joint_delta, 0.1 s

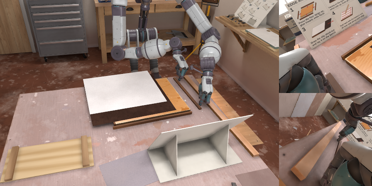R joints 33 9 -59 111 -23 -91 40, 521 120 780, 15 -22 -96, 97 20 10, 0, tips 29 54 100, 26 60 154, 9 54 93. L joints 54 32 -45 84 30 -50 34, 821 151 777, 9 -15 -98, -99 12 -11, 0, tips 30 -54 100, 26 -60 154, 9 -54 93. Torso joints 511. Base. Camera 1878 -520 1678, -79 20 -57, 24 97 2

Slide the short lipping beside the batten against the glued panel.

R500501501496502502500500t501501500i500499500m499500499 L502497498494499499498500t501499500i500499500m500499501 B500500500
